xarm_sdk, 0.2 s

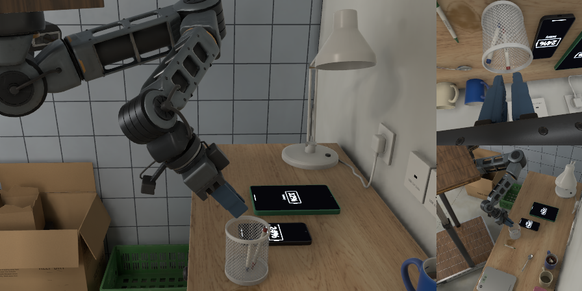R 480 -435 147, 52 -38 -77, 59 81 0, 13. Camera -7 -845 521, 68 63 -38, 68 -73 0
arm.set_servo_cartesian([480.2, -435.1, 147.0, -180.0, 39.8, 143.9])
arm.set_gripper_position(116)

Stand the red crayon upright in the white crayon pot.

arm.set_servo_cartesian([449.4, -413.3, 187.5, -179.9, 39.7, 143.9])
arm.set_gripper_position(478)
